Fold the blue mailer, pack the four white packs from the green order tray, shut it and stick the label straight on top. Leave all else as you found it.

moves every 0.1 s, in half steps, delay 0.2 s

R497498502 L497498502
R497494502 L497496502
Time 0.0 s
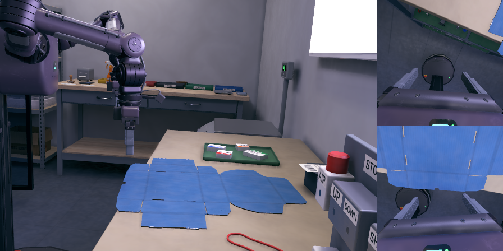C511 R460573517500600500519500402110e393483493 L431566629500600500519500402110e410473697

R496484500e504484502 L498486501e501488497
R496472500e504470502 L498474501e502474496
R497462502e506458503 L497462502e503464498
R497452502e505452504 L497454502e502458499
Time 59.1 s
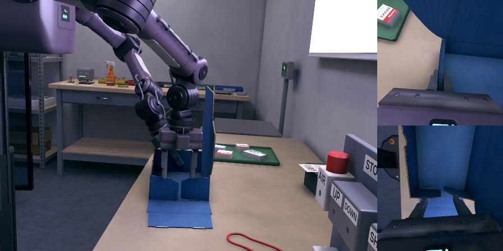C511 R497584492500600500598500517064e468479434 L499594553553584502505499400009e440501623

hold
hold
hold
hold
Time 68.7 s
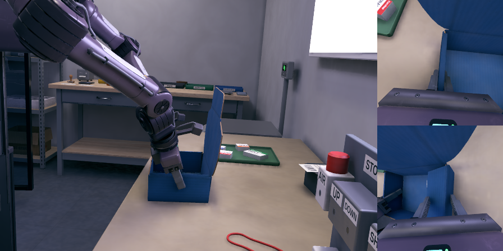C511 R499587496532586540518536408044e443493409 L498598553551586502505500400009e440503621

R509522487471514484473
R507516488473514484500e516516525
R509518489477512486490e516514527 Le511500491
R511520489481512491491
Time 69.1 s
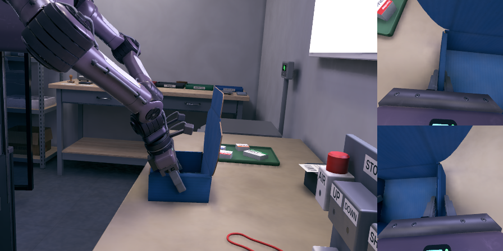C511 R500592493546587518512514402018e444497413 L498598553551586502505499400009e440503621

R511520491484510495493
R511520493490506497494
R506518494496502500495
R506518494
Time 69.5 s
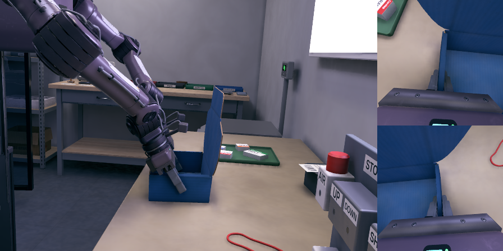C511 R501593492553584503504501400009e447501418 L498598553551586502506499400009e441503620

hold
hold
hold
R506518494500500502500
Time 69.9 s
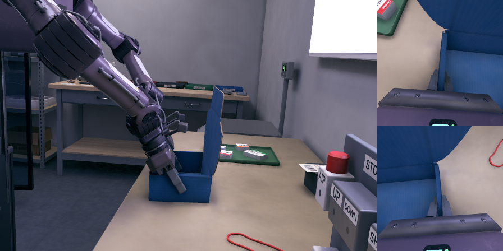C511 R501593492554584502504500400008e447501419 L498598553551586502506499400009e441503620

R506520496500500502505
R506528496
R504536498
R504542496500500502505
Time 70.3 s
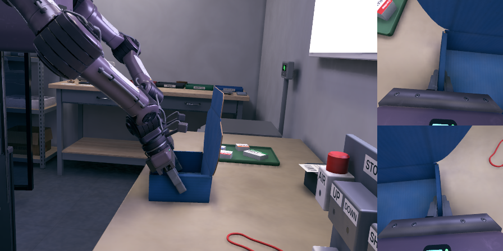C511 R501593492554584502504500400009e447501419 L498598553550586502505499400009e441503620

R502536496
R502530496
R500532494
R500534494
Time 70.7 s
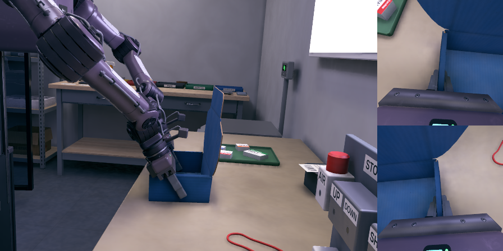C511 R502597492554584502504500400009e447502420 L498598553550586502505499400009e440503621

R500536494
R502536494
R502534494
hold
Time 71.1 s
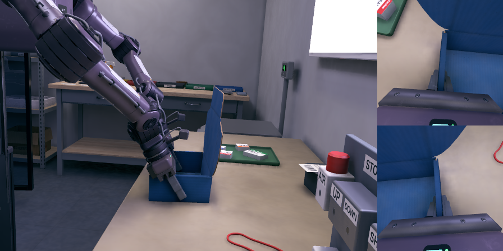C511 R502598492552585503504500400010e447503420 L498598553550586502505499400009e441503620

hold
hold
hold
R504502500500500500500 L504502500500500500500
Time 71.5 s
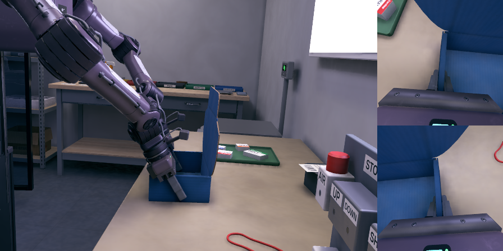C511 R502598492552585503504500400009e447503420 L498598553550586502505499400009e441503620

hold
hold
hold
hold
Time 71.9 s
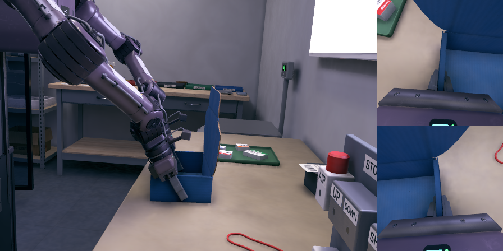C511 R503598492551586502505500400009e447503420 L499598553549587502505499400009e440503621

R496498500500500500500 L496498500500500500500
hold
hold
hold
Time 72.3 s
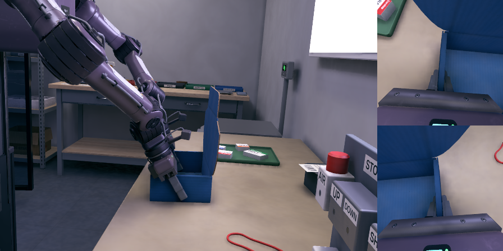C511 R502598492551586502505500400009e447503420 L498598553549587502505499400009e440503621

R498498500500500500514 L498498500500500500514
R498500500500500500513 L498500500500500500513
hold
hold
R498500500
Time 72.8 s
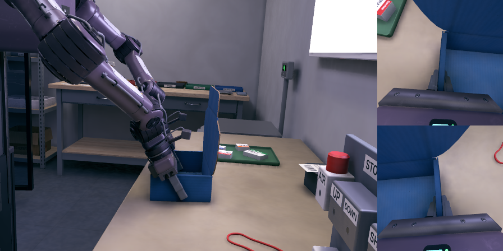C511 R502597492551586502505500400009e447503420 L499598553550587502505499400009e440503621

hold
hold
hold
R498500500500500498514 L498500502500500498518
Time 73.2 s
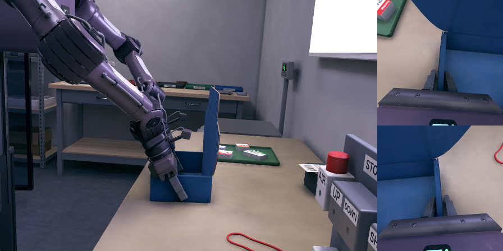C511 R502597492551586502505500400022e447503420 L498598553549587502505499400022e440503621

R496490498499498492500 L498488504500498494500
R494476496495494490500 L494472504
R494442498495490492500 L492440499500500500500
R494412500493488491518 L492414499500502506540
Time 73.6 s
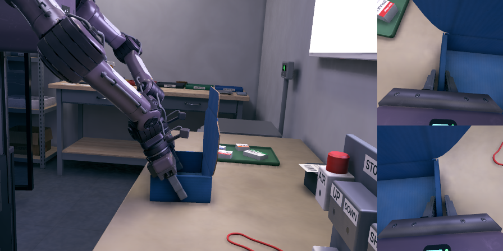C511 R502596492553585502506499400022e447502419 L498596554551586503506500400022e440502621

R494406494491486489500e498466470 L493408512499502508528e495486516
R497418488493484489500e498460470 L492418529501500508500e497480518
R503446484493478487500 L488452557502498506500
R507476481491472485500 L484490585500496506500
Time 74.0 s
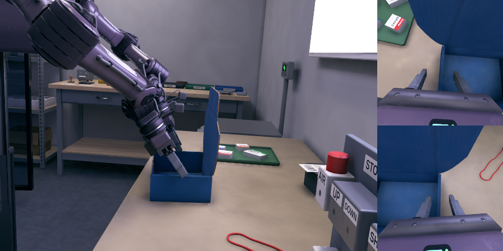C511 R501578491559581503516493402044e446496413 L497578555548588501505499400067e437499626

R508494477491468483500 L481508599500496506500
R506498474493468483500 L480510603500498506500
R506500470493468483500 L480510601500498506500
R508500469493468483500 L483510599500498506500
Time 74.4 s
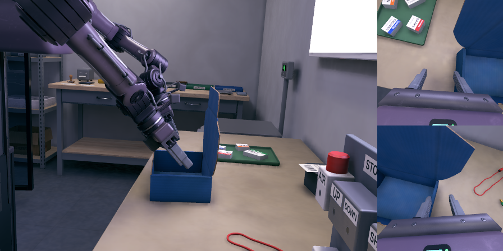C511 R503573486566574512536484408044e444486406 L493576574543590503507500400067e428492636

R508502469493470481500 L483510597500498506500
R508502471493470481500 L483510597500498504500
R506500468493468483500e471494482 L481510599500498504500
R506498470493468483500 L481510599500496506500
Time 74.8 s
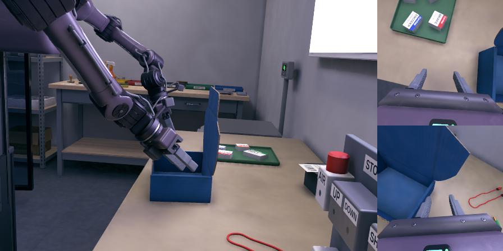C511 R504573479570567525553473420044e439481401 L490578596539592503508499400067e416482644

R506502470493470483500 L481510595500496506500
R506502470493470483500 L483508591500498504500
R506502470493468483500e477500488 L487506571500498504500
R504500470493468483500 L491504545
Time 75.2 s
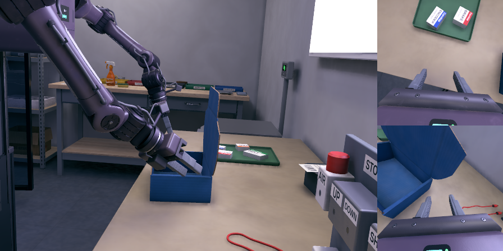C511 R506573473571559538567461436044e433479397 L486580618535593503511499401067e407474648

R502502468493470483500 L492500521
R504500468493470481500 L496498506
R504500470493470483500
R504502470491470483500
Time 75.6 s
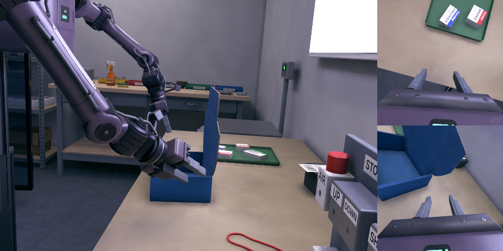C511 R508574466567553552574449456044e429478395 L484581627534594503511499401067e404471649

R504502470491468483500
R502502470493468483500e500508502
R502502470493470483500e506508504
R500502468493470485500e514506507
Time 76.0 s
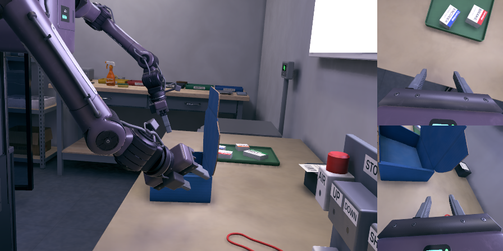C511 R509574460559548564574437478044e429478394 L485581627534594503511499401067e404471649

R504500472495472486500
R502500478495478488500
R499500484495484492500
R499500490496490494500
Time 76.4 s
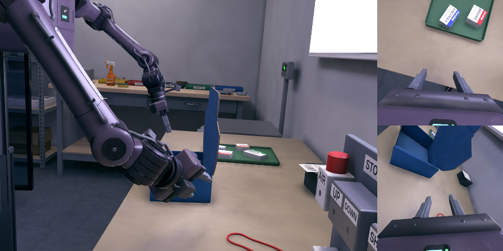C511 R510575453550545574569428497044e430479395 L485581627534594503511499401067e404471649

R498500496
R498500498500498500500
hold
hold
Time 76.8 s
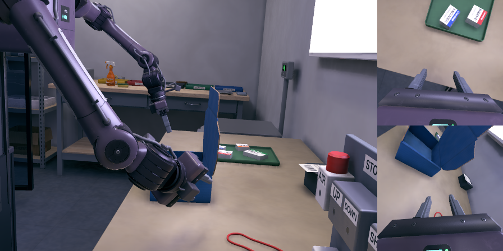C511 R510575451546545576567425504044e431479396 L485581627534594503511499401067e404471649

hold
hold
L498500498
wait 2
L498498500
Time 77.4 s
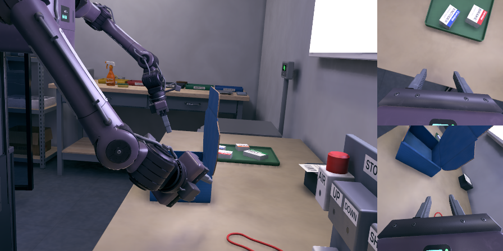C511 R510575451546545577567426504044e432480396 L485581627534594503511499401067e404471649

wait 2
B500502498
B500509490
R498498502 B499520478
B499531466
B499540456
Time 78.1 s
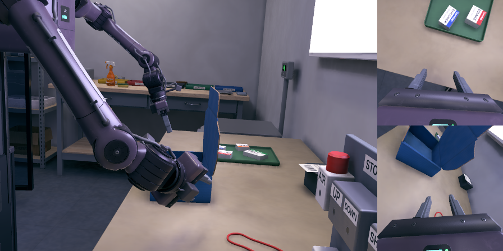C511 R509575451547545576567426503044e430480397 L486581626534594503510500401067e406471650

B499548448
B500553442
B500556438
B500557437
